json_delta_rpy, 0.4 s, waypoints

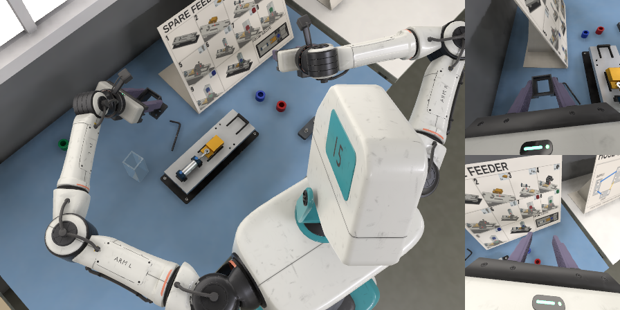R 494 -255 219, 61 -22 -76, -34 -94 0, 54. L 622 107 106, 24 -59 -77, -92 -38 0, 50. Base. Camera 0 277 1197, 30 -24 -92, -53 -85 4

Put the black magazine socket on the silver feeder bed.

{"right": {"position": {"x": -0.2, "y": 0.1, "z": -0.5}}, "left": {"position": {"x": -123.3, "y": -102.3, "z": 19.0}, "rotation": {"roll": -0.3, "pitch": 0.2, "yaw": -6.0}, "grip": 0.32}, "base": {"forward": -0.1, "left": 0.0, "turn_left": 0.0}}
